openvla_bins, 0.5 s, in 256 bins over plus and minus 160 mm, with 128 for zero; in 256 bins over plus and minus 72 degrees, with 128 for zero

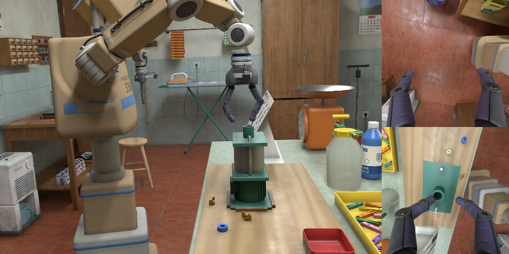R 151 -30 1128, 4 98 19, -100 4 0, 41, tips 0 -29 146, 0 29 147. L -258 -147 2072, 5 98 19, 15 18 -97, 126, tips 0 75 146, 0 -74 147. Base. Camera 470, -5 -98 -19

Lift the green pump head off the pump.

140 126 129 127 116 126 84 128 128 128 128 128 128 128 128 128 128 128 128 255 128 128 128 128 128 128 128 128 128
